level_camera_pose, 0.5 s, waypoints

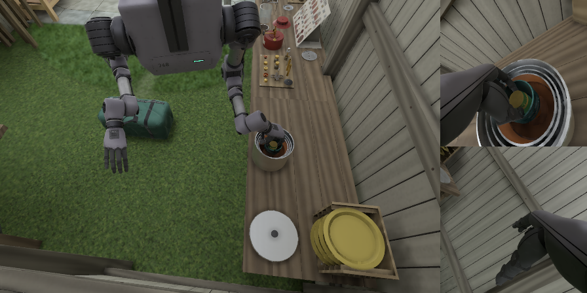R -407 773 387, -11 83 -55, 39 -47 -79, 96, tips 15 -12 123, 26 105 124, 5 106 125, -16 106 122, -40 102 103. L 255 922 561, 3 100 1, -99 3 -17, 21, tips 16 -21 123, 22 -69 125, 5 -45 62, -12 -43 55, -28 -40 51. Base. Camera 1867, -1 86 51, 100 2 0
R398693347489583445539453421096t500500500i500500500m500500500r500500500l500500500 L564731390503600501401503483021t500500500i500500500m500500500r500500500l500500500 B500500500

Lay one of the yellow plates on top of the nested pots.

L564718390503600501401503483015t500497500m500501510r500503509l501503508
